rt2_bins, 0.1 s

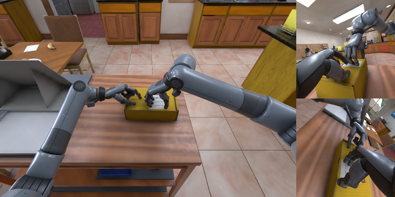R 541 -45 948, -3 -14 -99, 37 92 -14, 53, tips 17 11 124, 27 81 124, 6 81 124, -16 83 121. L 565 65 943, -14 -72 -68, -55 63 -55, 5, tips 19 -41 123, 27 -80 125, 6 -45 65, -14 -43 58. Base. Head 0 45. Camera 130 0 1398, 71 0 -71, 0 -100 0

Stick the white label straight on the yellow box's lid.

0 128 128 129 128 128 128 100 128 127 128 128 130 128 128 129 128 128 129 128 128 128 128 128 128 128 212 128 132 127 128 131 128 128 129 131 128 129 131 128 128 128 128 128
